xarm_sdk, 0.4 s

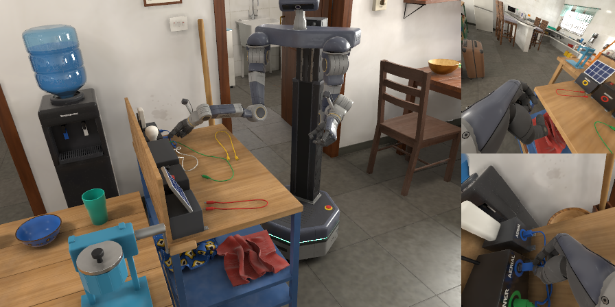R 548 -465 53, 74 -44 -51, -64 -69 -34, 0, tips 11 39 123, 17 52 125, 7 45 63, -10 43 56, -22 42 51. L 450 270 151, 58 -59 -57, -71 -70 0, 12, tips 17 -28 107, 18 -67 107, 6 -43 74, -10 -40 66, -22 -40 59. Base. Camera 1712 815 815, -70 -54 -46, -58 81 -6
right.set_servo_cartesian([547.7, -464.9, 53.2, -146.7, -52.4, -70.2])
right.set_gripper_position(0)
right.move_thumb(11.2, 39.4, 123.5)
right.move_index(17.1, 52.3, 125.3)
right.move_middle(6.7, 44.7, 62.8)
right.move_ring(-10.1, 42.8, 55.6)
right.move_little(-22.1, 42.1, 50.8)
left.set_servo_cartesian([449.7, 270.4, 151.3, 179.6, -55.2, -45.0])
left.set_gripper_position(109)
left.move_thumb(17.5, -27.6, 106.6)
left.move_index(17.6, -66.5, 107.5)
left.move_middle(6.4, -43.3, 74.1)
left.move_ring(-9.9, -40.2, 66.1)
left.move_little(-21.7, -39.5, 59.2)
base.move(0.0, 0.0, 0.0)

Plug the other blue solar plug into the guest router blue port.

right.set_servo_cartesian([553.3, -466.7, 53.7, -146.5, -52.5, -70.2])
right.move_thumb(15.3, 45.5, 122.5)
right.move_index(17.4, 45.3, 123.2)
right.move_middle(6.7, 44.2, 65.8)
right.move_ring(-10.0, 41.8, 58.6)
right.move_little(-21.1, 40.6, 53.3)
left.set_servo_cartesian([449.9, 270.3, 151.2, 179.7, -55.1, -45.0])
left.set_gripper_position(114)
left.move_thumb(17.4, -27.7, 106.6)
left.move_index(17.2, -67.0, 107.0)
left.move_middle(6.4, -43.4, 74.2)
left.move_little(-21.3, -39.6, 58.5)
